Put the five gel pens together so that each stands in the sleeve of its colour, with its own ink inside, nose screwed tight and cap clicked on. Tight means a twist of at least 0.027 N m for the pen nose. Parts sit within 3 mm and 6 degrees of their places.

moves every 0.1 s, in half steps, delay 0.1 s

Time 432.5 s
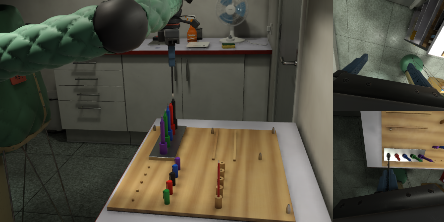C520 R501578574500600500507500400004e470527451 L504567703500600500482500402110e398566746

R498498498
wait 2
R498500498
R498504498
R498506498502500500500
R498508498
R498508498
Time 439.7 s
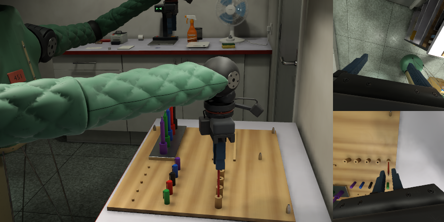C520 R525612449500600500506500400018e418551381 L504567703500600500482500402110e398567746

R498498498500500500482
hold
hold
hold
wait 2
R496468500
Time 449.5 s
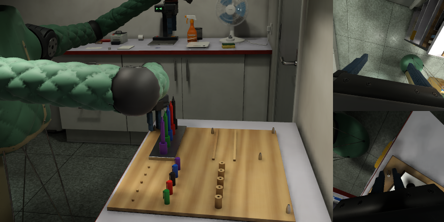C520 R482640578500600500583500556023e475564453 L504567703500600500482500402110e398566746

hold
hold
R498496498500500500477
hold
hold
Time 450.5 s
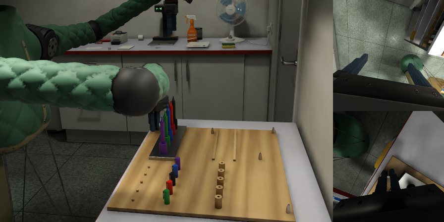C520 R482641578500600500583500556010e475564454 L504567703500600500482500402110e398566746

R498502498
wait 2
R498470498500484500500
R500436498500464500500
R510400497500434500500
R519384494500410500500e498430500
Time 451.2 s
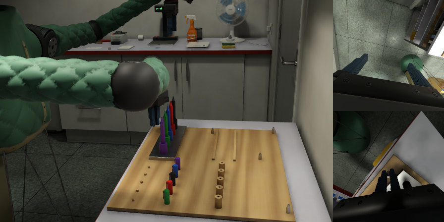C520 R483630578500600500567500574010e474558453 L504567703500600500482500402110e398566746

R531380491500398500500
R539384490500398500500
R545392487500400500500
R549400487500404500500
R547428489500416500500
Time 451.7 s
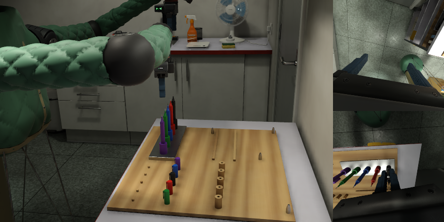C520 R494602575500600500485500599010e473544450 L504567703500600500482500402110e399567746

R543460489500428500500
R529496493500446500500e505508508
R513522495500464500500e507520511
R502528498500480498500e507524511
R498524498e505520510
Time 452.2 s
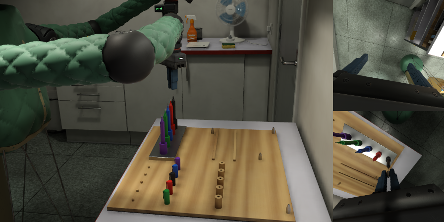C520 R500601574499600500445500584010e473545450 L504567703500600500482500402110e398566746

R498510498e503510506
R496504498
hold
hold
R498498498
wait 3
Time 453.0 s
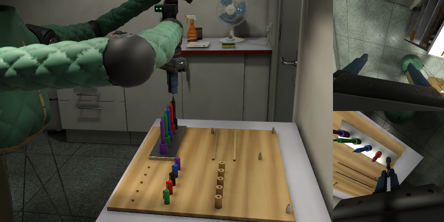C520 R500603574500600500445500583010e473546450 L504567703500600500482500402110e398567746

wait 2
R498506498
R498516500
R498520500
R498516500
R498510498
R498506498
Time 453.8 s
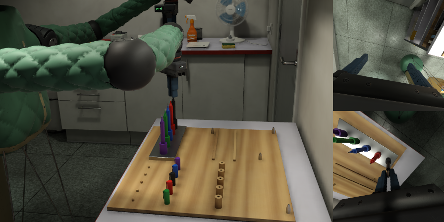C520 R501607574500600500445500583010e473548450 L504567703500600500482500402110e398567746

R498502498
R498502498
R498502498
R498504498
R498506498
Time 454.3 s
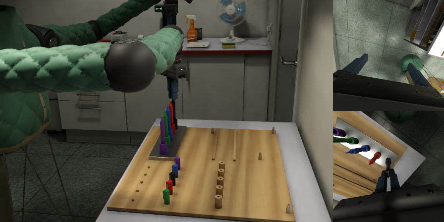C520 R501609574500600500445500583010e473549450 L504567703500600500482500402110e398567746

R498506498
R498506498
hold
hold
R496498498500544500500
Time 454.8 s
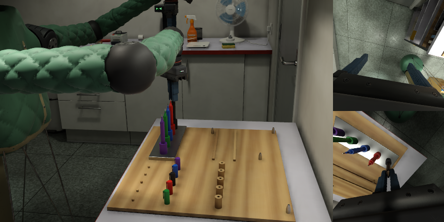C520 R501610574500600500445500583010e473550450 L504567703500600500482500402110e398567746

R498498498500590500500
R498498498502612500500
R498498498502612500500
R498498498500614500500e503494508
R498498498500614500500
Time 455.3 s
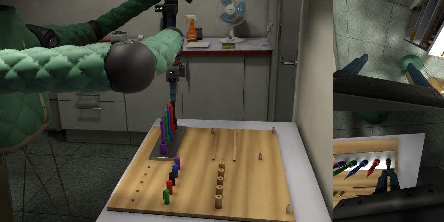C520 R501610574500600500531500595010e473548450 L504567703500600500482500402110e398566746

R496498498500616500500
R496498498502614500500
R498498498502614500500e503496512
R498498498500614500500
R498498498500616500500
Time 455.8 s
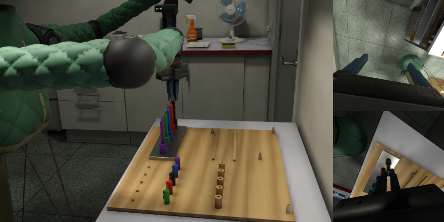C520 R501610574500600500597500523010e473545450 L504567703500600500482500402110e398566746

R496498498500614500500
R496498498500614500500e501488508
R498498498500614500500
R498498498500616500500
R498498498500616500500
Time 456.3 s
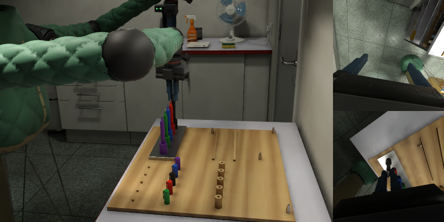C520 R501610574500600500570500429010e473542451 L504567703500600500482500402110e398567746

R496498498500614500500
R496498498500616500500
R498498498500616500500
R498498498500616500500
R498498498500616500500e504488518
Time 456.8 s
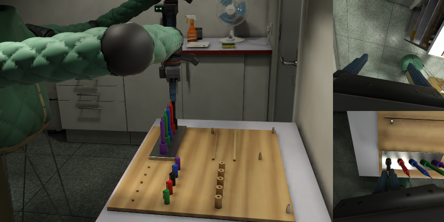C520 R500610574500600500487500401010e472539451 L504567703500600500482500402110e398566746

R498498500500614500500
R498498500500614500500
R498498498500612502510e502484516
R498498498500580502507
hold
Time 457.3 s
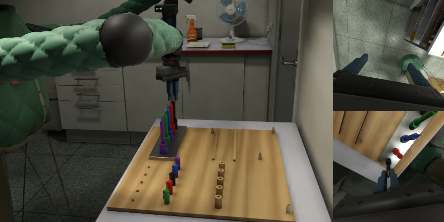C520 R501611574500600500410500457019e472533452 L504567703500600500482500402110e398566746

R498498498500506500500
R498496498500498498500
R498494498500464500500
R498492498500420500500
R498494496500392500500
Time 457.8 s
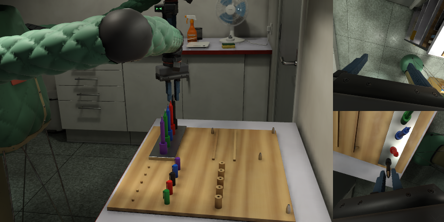C520 R501610574499600500414499449017e472534452 L504567703500600500482500402110e398566746

R498496496500384500500
R498498498500386500500
R498498500502386500500
R496498498502386500500e505518506
R496496498500386500500
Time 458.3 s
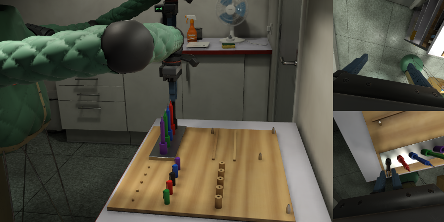C520 R501610574499600500499500400017e472540451 L504567703500600500482500402110e398566746

R498496498500386498500
R498498498500384500500
R498498498502384500500
R498496498502384500500
R498498498500386500500
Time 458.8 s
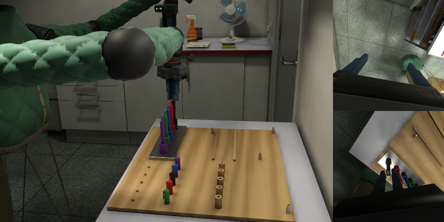C520 R501610574500600500584500446017e473544450 L504567703500600500482500402110e398566746

R498496498500386498500e505514510
R498498500500386500500
R498496498500384500500
R496498498500384500500
R498496498502384500500
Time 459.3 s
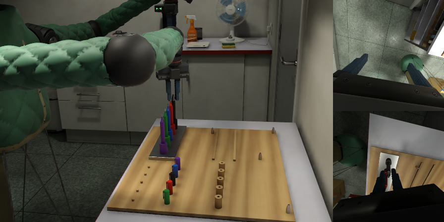C520 R501610574500600500590500543017e473547450 L504567703500600500482500402110e398566746

R498498498500386500500e505512512
R498498498500386500500
R496496498500384500500
R496498498500386500500
R498496498500384500500
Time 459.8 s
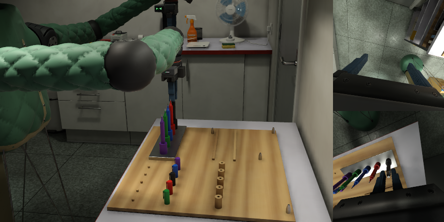C520 R500610574500600500511500599017e473549450 L504567703500600500482500402110e398566746

R498498498500384500483
R498498498500414500500
R498498498500458500500
R498496498500490500500
hold
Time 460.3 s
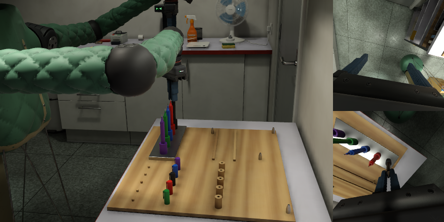C520 R500610574500600500445500583010e473551450 L504567703500600500482500402110e398566746

R498496498500528500500e503500512
R498496498500572500500
R498496500500604498500
R498498498500614498500
R498498498500616500500e503494510
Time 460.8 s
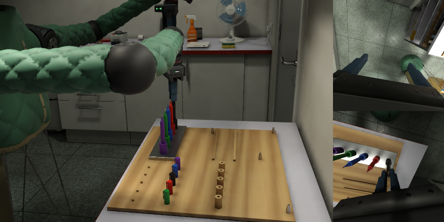C520 R501610574500600500494500600010e473549450 L504567703500600500482500402110e398566746

R498498498502614500500
R498496498500614500500
R498498498500614500500
R498496498500616500500
R498496498500616500500e503492512
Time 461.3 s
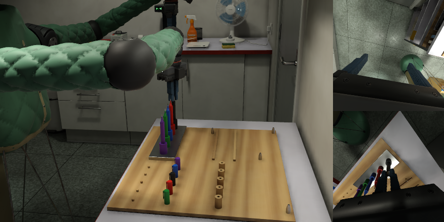C520 R501610574500600500587500549010e473547450 L504567703500600500482500402110e398566746

R498496498500616500500
R498498498500614500500
R496498498500614500500
R498498498498616500500e504490516
R498498498498614500500
